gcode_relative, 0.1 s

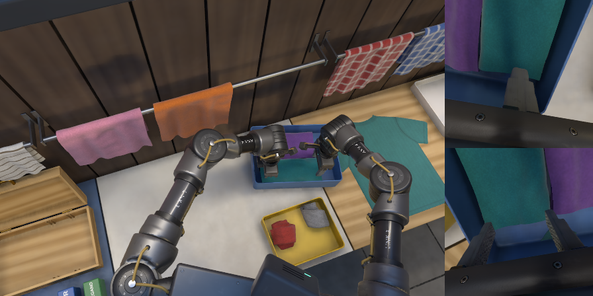R 630 -198 78, -2 -1 -100, 97 25 -2, 71. L 564 -14 81, 2 -7 -100, -97 -24 0, 0. Camera 82 77 1284, 41 8 -91, 20 -98 0

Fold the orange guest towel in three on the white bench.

T1 G91 G1 X-0.1 Y-0.3 Z7.5
T2 G91 G1 X-0.1 Y-0.1 Z7.5 A0.0 B0.0 C0.0 S0.1
